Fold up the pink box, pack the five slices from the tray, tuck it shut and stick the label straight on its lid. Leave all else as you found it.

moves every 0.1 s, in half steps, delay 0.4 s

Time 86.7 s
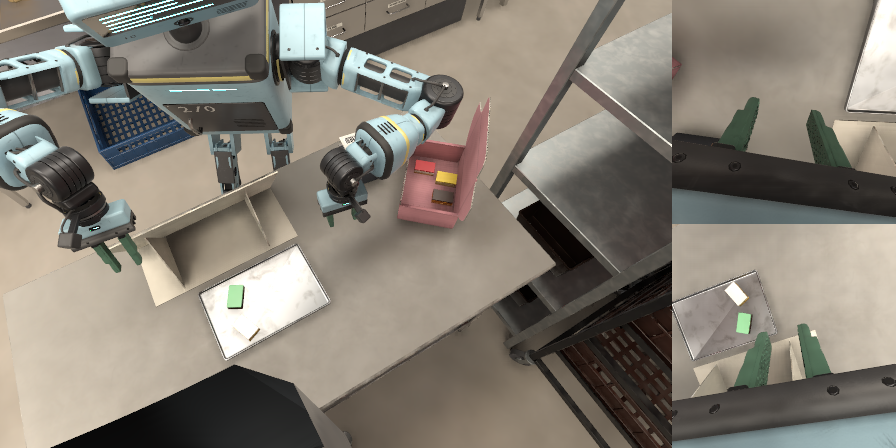C562 R391681325515592464408500461030e318629387 L492725369500600500403500477053e550675414

L384504439e398504420
L382506443500500500500e394498429
L382506443
L382508443
L386514445
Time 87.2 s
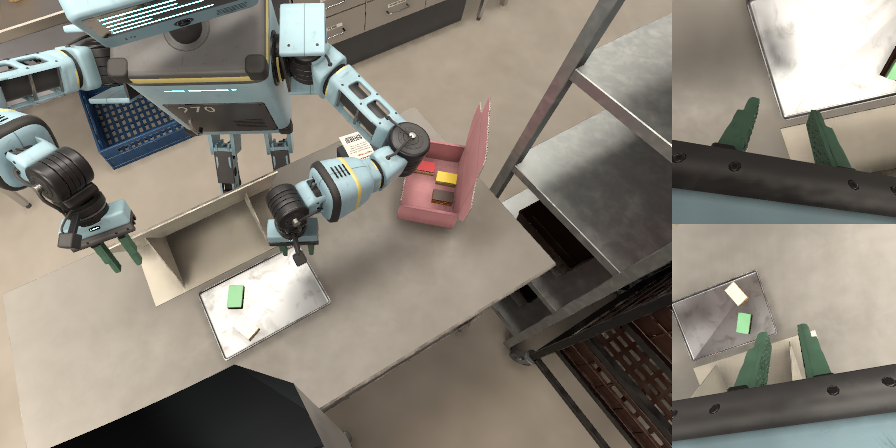C562 R391681325515592464408500461030e318629387 L460725347500600501400500498053e525680387

L413546456
L443574471
L475558485
L492522494
hold
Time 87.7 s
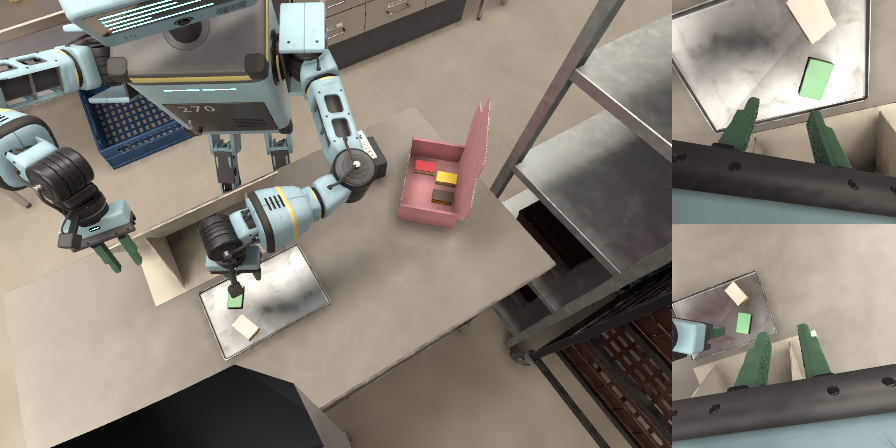C562 R391681325515592464408500461030e318629387 L432728334501600501400501499053e495681375

hold
L503502500
hold
L500520500500500500497
L497556503500500500496e496520504
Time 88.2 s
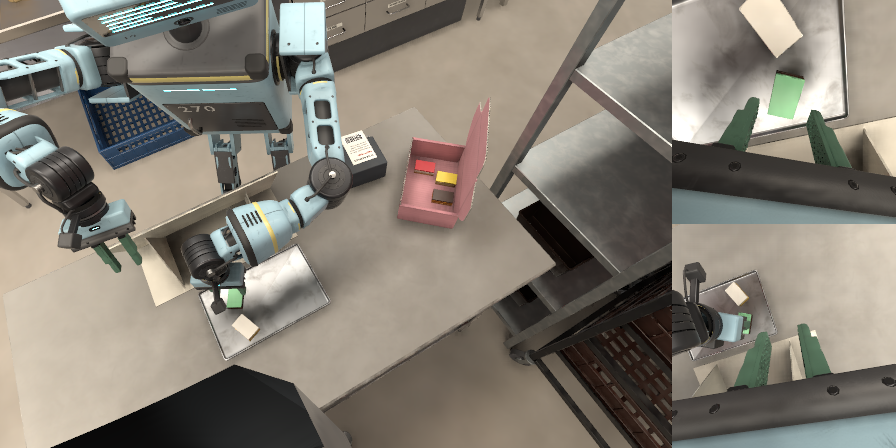C562 R391681325515592464408500461030e318629387 L427737331500600501400500498053e490684375

L496574504
L499562501500500500497
L500538500
L500516500499500501497
hold
